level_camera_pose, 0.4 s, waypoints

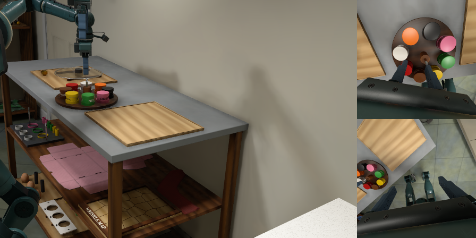R -281 200 1265, 0 100 0, 16 0 -99, 110. L -364 424 1665, 1 100 0, 21 0 -98, 46. Base. Camera 1368, 2 35 94, 100 -6 0
R430550566500600500516500401110 L409606666501600500521500402046 B500500500

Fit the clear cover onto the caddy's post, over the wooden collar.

L401609691500600500521500402049
